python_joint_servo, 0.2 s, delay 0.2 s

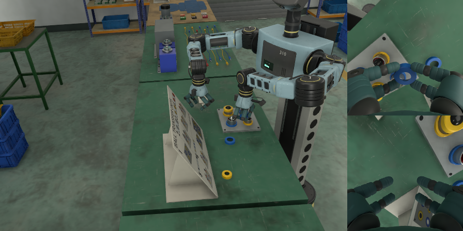R joints 83 42 -85 106 85 -92 -52, 457 -143 86, 0 0 -100, -41 91 0, 40, tips 19 -28 112, 19 28 112, -19 27 112, -19 -27 112. L joints 99 28 -103 123 -89 79 120, 336 45 73, 1 1 -100, 89 45 1, 17, tips 19 17 107, 19 -16 108, -19 -16 108, -19 17 108. Torso joints 687. Base. Camera 1149 907 889, -38 -74 -56, -87 50 -6
right.servo_j([1.443, 0.741, -1.476, 1.842, 1.481, -1.602, -0.903])
right.gripper.move(0.040)
right.move_thumb(0.019, -0.028, 0.112)
right.move_index(0.019, 0.028, 0.112)
right.move_middle(-0.019, 0.027, 0.112)
right.move_ring(-0.019, -0.027, 0.112)
left.servo_j([1.722, 0.492, -1.806, 2.146, -1.555, 1.374, 2.103])
left.gripper.move(0.017)
left.move_thumb(0.019, 0.017, 0.107)
left.move_index(0.019, -0.016, 0.108)
left.move_middle(-0.019, -0.016, 0.108)
left.move_ring(-0.019, 0.017, 0.108)
torso.move(0.687)
base.move(0.000, 0.000, 0.000)

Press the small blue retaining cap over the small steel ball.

right.servo_j([1.445, 0.741, -1.478, 1.842, 1.484, -1.601, -0.911])
left.servo_j([1.685, 0.160, -1.760, 2.123, -1.568, 1.370, 2.466])
left.gripper.move(0.002)
left.move_thumb(0.019, 0.009, 0.103)
left.move_index(0.019, -0.004, 0.100)
left.move_middle(-0.019, -0.004, 0.100)
left.move_ring(-0.019, 0.005, 0.100)
